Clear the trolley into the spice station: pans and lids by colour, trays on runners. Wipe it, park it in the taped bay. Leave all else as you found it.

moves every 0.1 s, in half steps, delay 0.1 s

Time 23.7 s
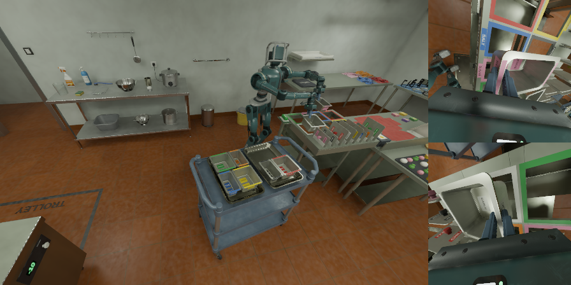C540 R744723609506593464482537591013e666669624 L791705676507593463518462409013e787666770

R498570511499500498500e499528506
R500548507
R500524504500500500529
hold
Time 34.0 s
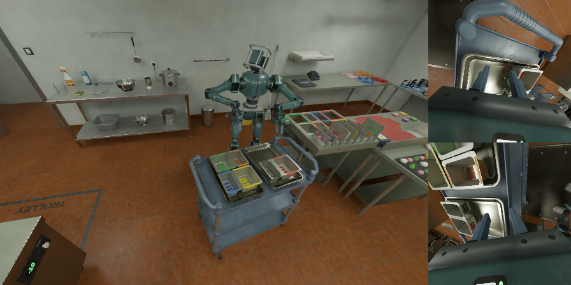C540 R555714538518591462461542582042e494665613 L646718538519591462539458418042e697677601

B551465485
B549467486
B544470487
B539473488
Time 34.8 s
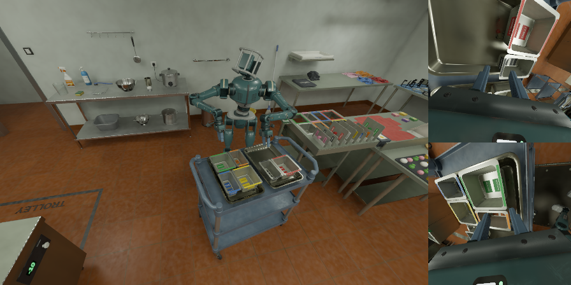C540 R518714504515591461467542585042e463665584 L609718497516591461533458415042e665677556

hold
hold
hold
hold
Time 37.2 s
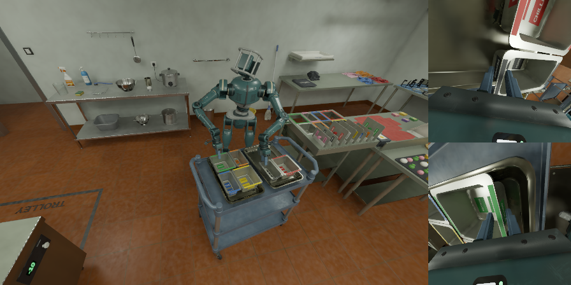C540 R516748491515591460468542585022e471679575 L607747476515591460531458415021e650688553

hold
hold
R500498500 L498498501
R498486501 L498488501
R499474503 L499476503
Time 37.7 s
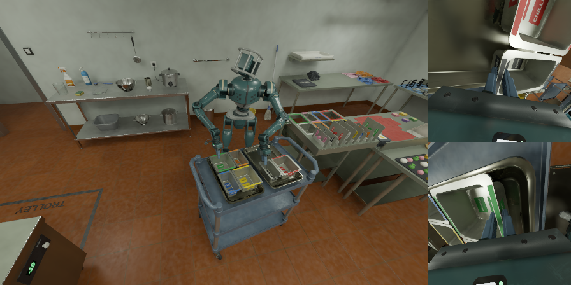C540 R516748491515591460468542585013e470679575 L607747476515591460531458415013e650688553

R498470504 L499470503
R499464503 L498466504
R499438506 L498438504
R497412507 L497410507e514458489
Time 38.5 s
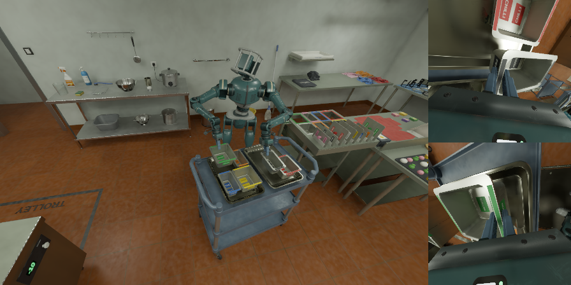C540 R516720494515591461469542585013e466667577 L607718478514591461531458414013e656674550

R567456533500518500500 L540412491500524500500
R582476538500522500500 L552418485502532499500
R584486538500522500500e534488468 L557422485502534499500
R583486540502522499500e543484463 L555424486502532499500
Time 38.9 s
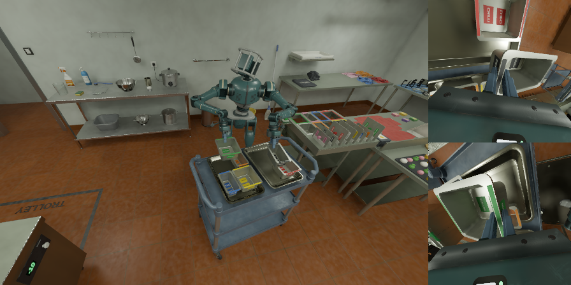C540 R531712502508591460483541590013e471664571 L617699476506592460512460409013e664665552

R583486540502524499500 L555424486500532500500
R583486540500524500500 L557424485502534499500
R583482537500522500500 L555422486502534499500
R584484541502522499500 L550430489500530500500
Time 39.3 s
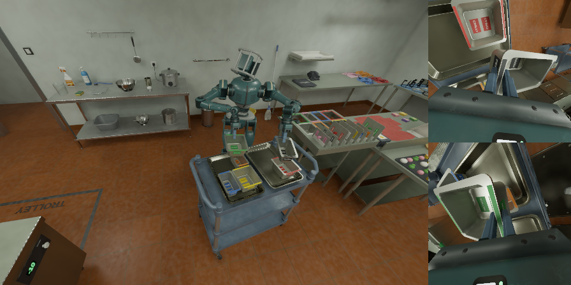C540 R548709509501592460497540592013e480662565 L627684473497592462491462408013e668660553

R583484540502522499500 L531458492500518500500
R582486538500522500500 L511484495
R582486538500522500500 L501496497497502499500
R573486536499520498500 L500498500
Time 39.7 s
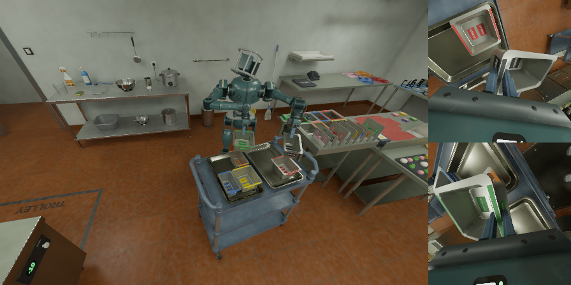C540 R567706518494593463514538592013e497661557 L634674472491593464477463410013e668654554

R546490523499512498500
R518496510 L498498501500500500500
hold
R500498500498500501500
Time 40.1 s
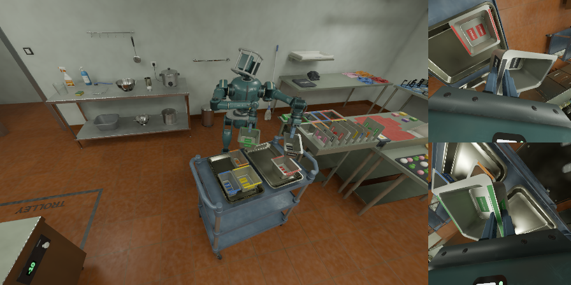C540 R577704523491593464523537590013e508660554 L635674472491593464477462410013e668654554

L501498502
hold
hold
hold
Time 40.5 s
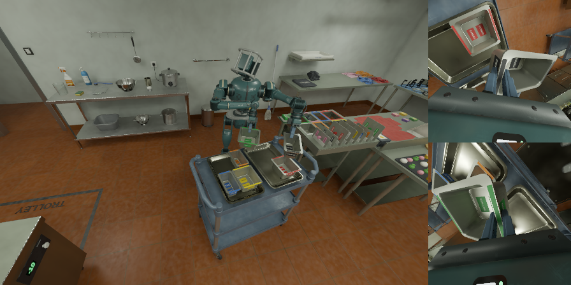C540 R578705523491593464523537590013e509660554 L635674472491593464477463410013e668654554

hold
hold
R498498501
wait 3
B498501500
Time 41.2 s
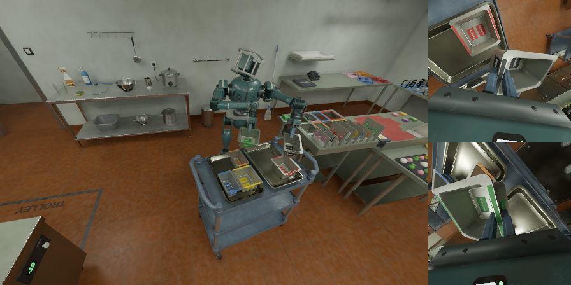C540 R577705523491593464523537590013e509660554 L635674472491593464477463410013e668654554

B494504500
B488508500
B482513500
B475517500
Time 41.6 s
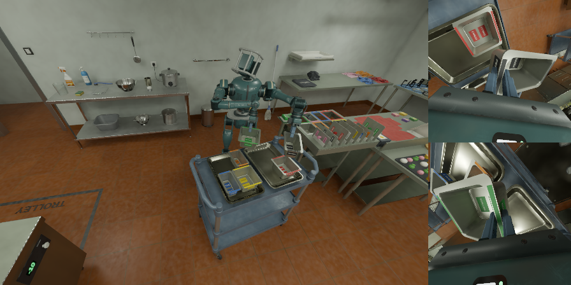C540 R581705527491593464523537590013e512660558 L638675476491593464477463410013e672654559

B470520500
B465523500
B460527500
B456530500
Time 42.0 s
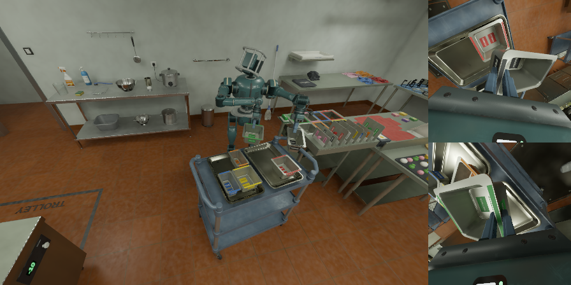C540 R592705542491593464523537590013e523660573 L649675491491593464477463410013e683654574

B453532500
B450533500
B447535500
B447536500
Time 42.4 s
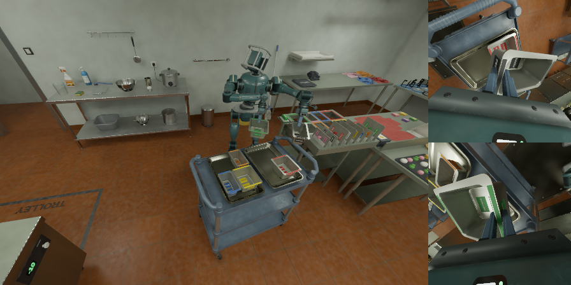C540 R608705564491593464523537590013e539660595 L665674513491593464477463410013e699654595

B445537500
B446536500
B447536500
B447536500
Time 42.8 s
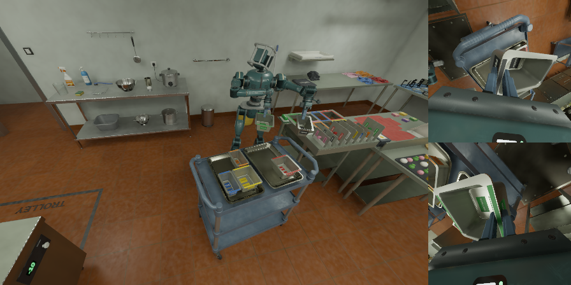C540 R623705584491593464523537590013e552660612 L681674533491593464477463410013e712654613

B449534500
B453531500
B455530500
B460527500
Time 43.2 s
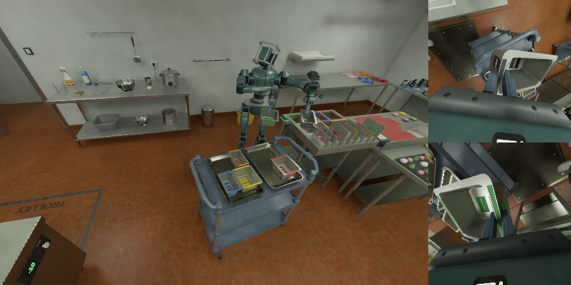C540 R639704606491593464523537590013e569660635 L697674555491593464477463410013e729654635

B465524500
B470521500
B475517500
B480513500
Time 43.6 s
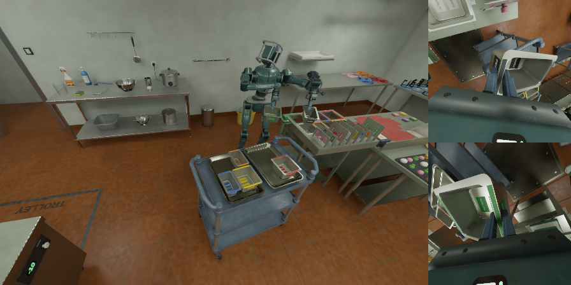C540 R651704621491593464523537590013e581660650 L708674569491593464477462410013e740654650

B486509500
B493504500
B498502503
B499506511
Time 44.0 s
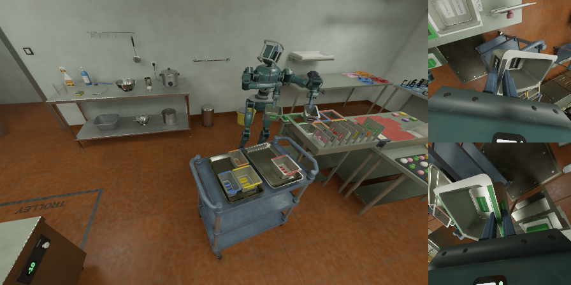C540 R654704626491593464523537590013e585660656 L712674575491593464477462410013e745654657

B498513523
B496520535
B494525544
B492528550
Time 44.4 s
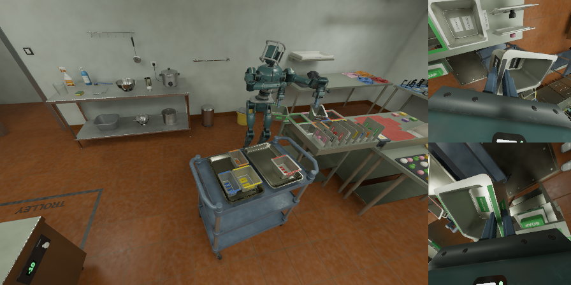C540 R670705626494593463515537592013e596660652 L732674580494593463484463409013e755654663

B491531556
B491532558
B491533559
R501498502497502499500 B492531556
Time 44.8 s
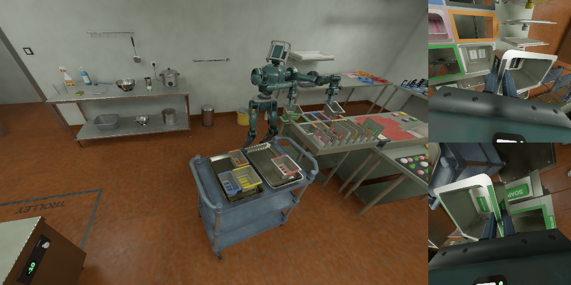C540 R708705636501593463497537593013e634660647 L778675602501593463503463407013e787654691

R498498501 B493529551
B494524543
B495519535
B497513524
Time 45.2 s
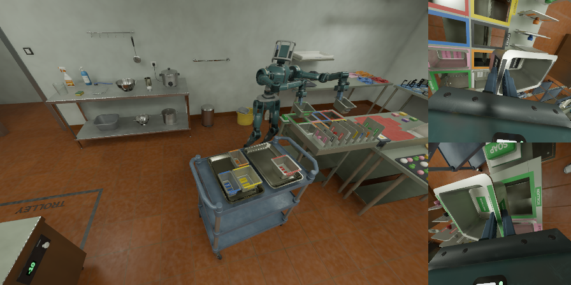C540 R732705646506593463486538592013e654660647 L805675622506593463514462408013e801654708

B499506512
hold
hold
hold
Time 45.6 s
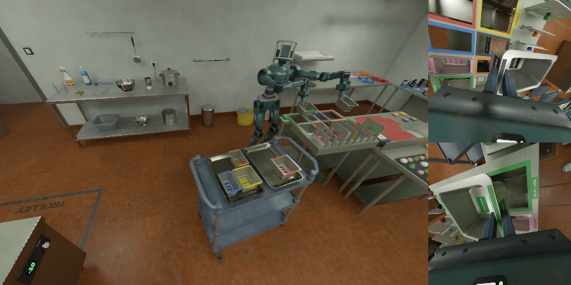C540 R737705648507593463483538591013e662660647 L811674626507593463517463409013e806654715

hold
hold
hold
hold
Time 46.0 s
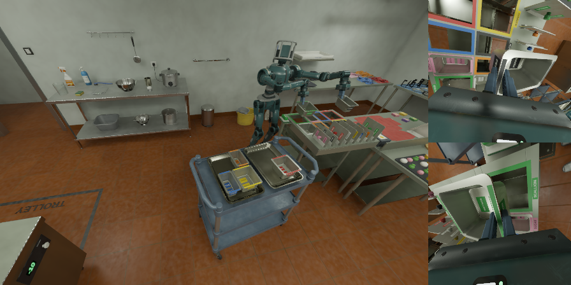C540 R737705648507593463483538591013e662660647 L811674626507593463517463409013e806654715

L501540497
L501584494
L501602494500498500500
R499504503 L501596494
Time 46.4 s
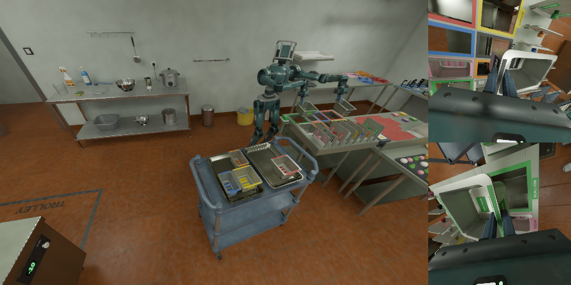C540 R737705648507593463483537591013e662660647 L811687625507593463517463409013e807660716

R492530517 L501598494
R487560528500498500500 L500596493
R487574528500496500500 L500596496
R491574523 L501592497e499536506
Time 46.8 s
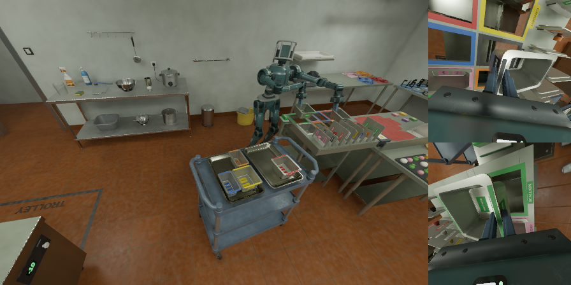C540 R736714652507593463482537591013e661664647 L811709624507593464518463409013e808671718

R495570518 L499586503498498501500e500532507
R497568514 L498582508
R498568511 L496580512
R498562511 L496574512
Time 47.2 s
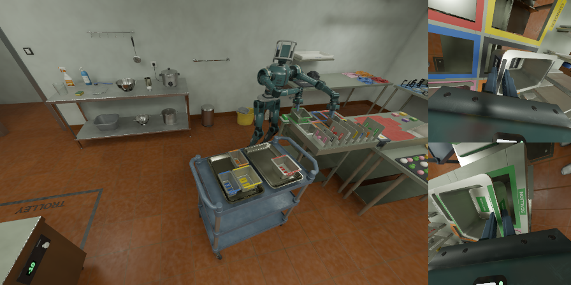C540 R734733656507593463482537591013e661675648 L811731625507593463519463409013e807681720

R498542508 L498550508
R499522503500500500529 L500524504502500499529
hold
R500500500 L498500501
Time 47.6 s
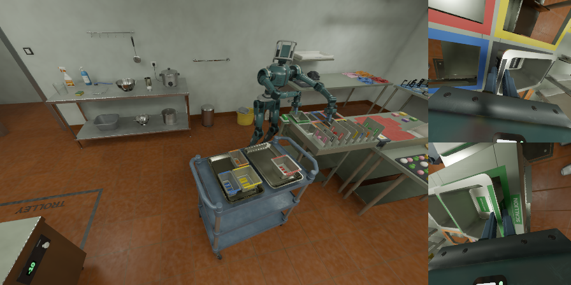C540 R734739657507593464481537591019e661679649 L811738626508593464519463409018e807684721

hold
hold
hold
R498496501 L501498502
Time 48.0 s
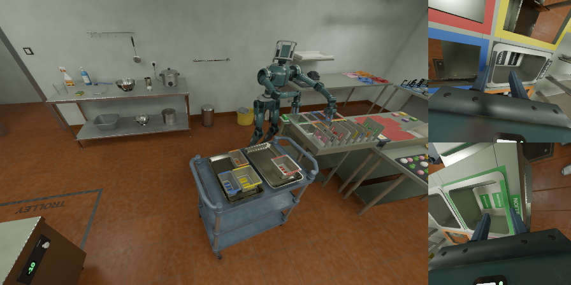C540 R734739657508593464482537591042e661679649 L811738626508593464519463409042e807684721

R499484506 L499484506
R498470511 L498468508
R497462514 L499462513
R496458512 L498458516
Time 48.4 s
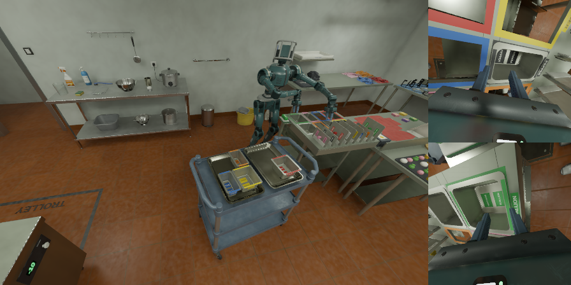C540 R734734659508593464482537591042e661677649 L810733628508593464519463409042e808683722

R494438516500498500500e504464495 L495442518
R488422518500496500500e497454492 L491430523498496501500
R472434487498488501500 L474438522497484499500
R458464449498480501500 L456458517499470498500e503482498
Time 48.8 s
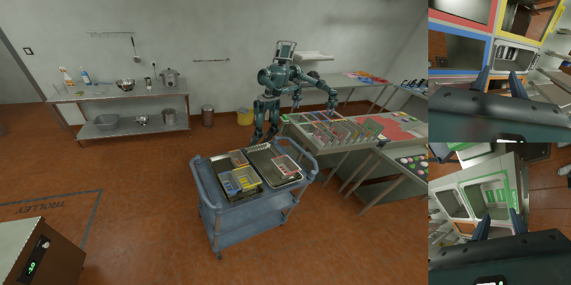C540 R731719660509593463477538590042e658668646 L807719633510592463524462411042e813678727

R450488425499476498500 L447482510499464498500
R448498419499474498500 L444498505497462499500
R451502420499474498500 L446506504497460499500
R451502420499474498500 L446508504496460498500
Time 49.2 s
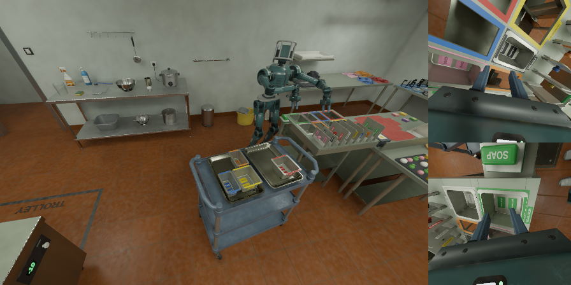C540 R720717645516592465463539584042e642666644 L797717634520592465545460420042e811677724

R448502419497474499500 L447506503498460497500
R451502420497474499500 L453504504499464498500
R451502420497474499500 L471502502498478501500
R451504420497474499500e440494517 L489502502498492501500
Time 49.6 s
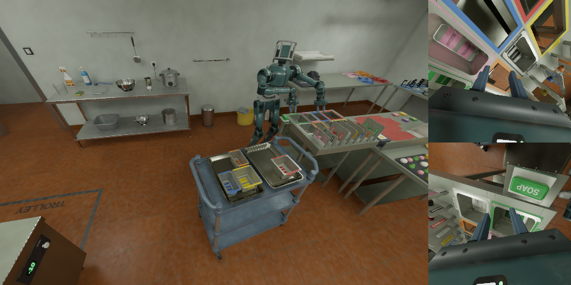C540 R709718627524592467447540575042e623666647 L786718635530591471564458436042e805680717

R453504423499476498500e447492517 L498502501500498500500
R456502428498478497500
R471500455497484499500
R490500485
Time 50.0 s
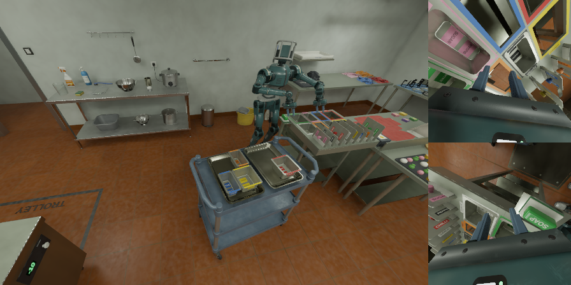C540 R698718611530591471436542564042e611666650 L785718635531591471566458438042e805680716

hold
R500500500500500500500
hold
hold
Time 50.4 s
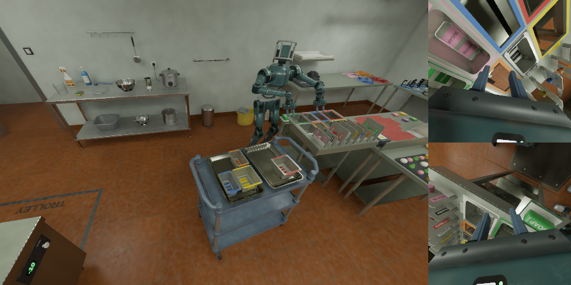C540 R698718610530591471434542563042e611666651 L786718635531591471566458438042e805680716

hold
hold
B500497495
B501491486
B502485477
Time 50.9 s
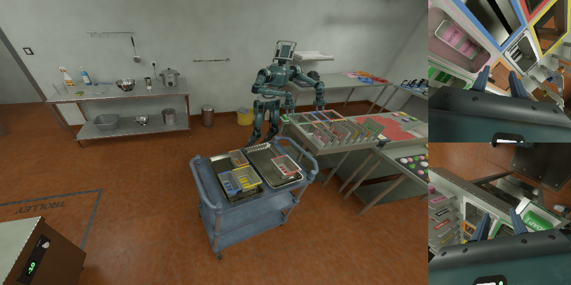C540 R694718610530591470435542564042e607666652 L782718633530591470565458436042e802680713

B502479469
R499500498 B502474461
B502471455
B502468450
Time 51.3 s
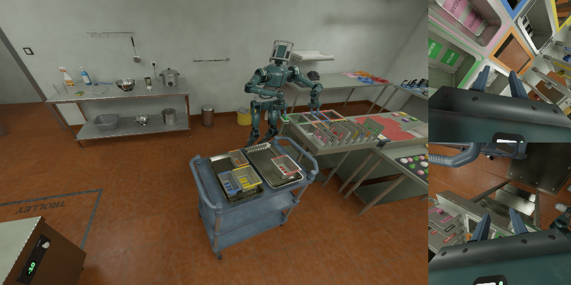C540 R672718605527591468442542570042e593666655 L762718621527591468558458430042e792680701

B502466447
B502466447
B502466447
B502467450
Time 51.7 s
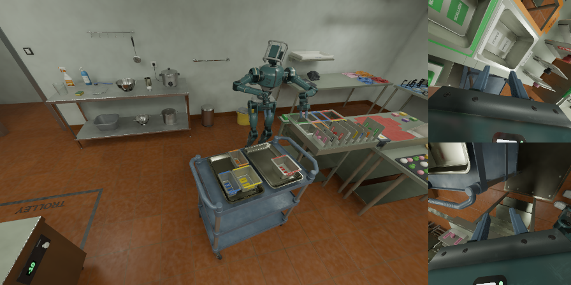C540 R634718604521591464454542578042e564666666 L725718604522591464546458422042e768680679

B502470454
B501475460
B501479467
B501484475
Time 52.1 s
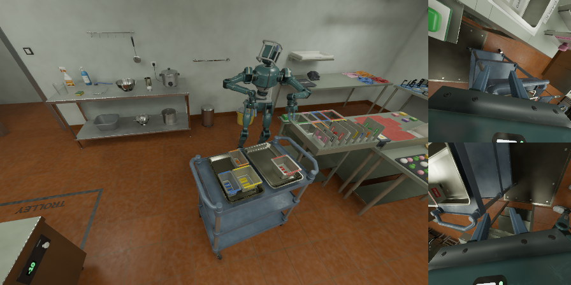C540 R602718608516591461465542584042e540666679 L692718596517591461535458416042e744680663

L500500500 B501490484
B501496493
B504498499
B511496501
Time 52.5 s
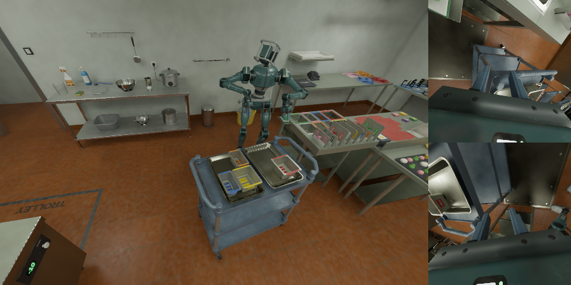C540 R592718610515591460469542585042e532666685 L682718594515591460531458415042e735680658

B521492501
B530488501
B537485501
B543483501
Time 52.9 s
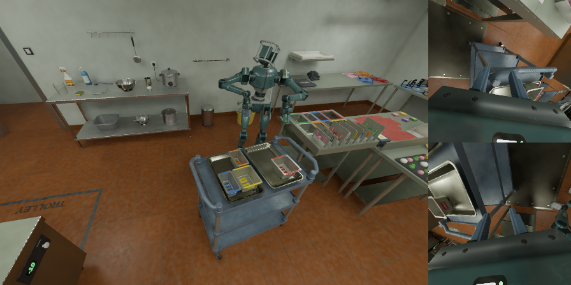C540 R587718598514591460468542585042e527666673 L677718582515591460532458415042e730680646

B549481500
B554479500
B559477501
B561476502
